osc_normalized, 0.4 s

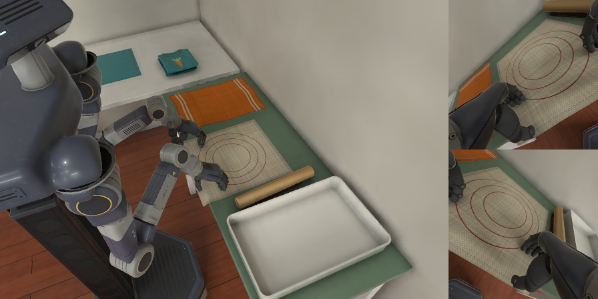R 364 -28 818, -10 0 -100, 100 1 -10, 55, tips 15 11 124, 21 82 125, 4 82 125, -12 83 122, -27 85 109. L 362 184 818, -10 0 -100, -100 1 10, 56, tips 15 -11 124, 21 -82 125, 3 -82 125, -12 -83 122, -27 -85 109. Base. Camera 221 -670 1681, 21 66 -72, 93 -36 -6

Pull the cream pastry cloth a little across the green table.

[0.020, -0.006, 0.154, -0.002, -0.007, 0.082, -0.68, 0.000, -0.074, 0.000, 0.001, 0.071, -0.001, 0.002, 0.087, -0.003, 0.000, 0.074, 0.000, 0.000, 0.058, -0.015, -0.011, -0.002, 0.133, 0.003, -0.086, 0.010, 0.31, 0.006, -0.083, -0.009, -0.001, 0.047, -0.003, 0.008, 0.027, -0.004, 0.000, 0.038, 0.000, 0.001, 0.037, -0.001, 0.000, 0.000, 0.000]
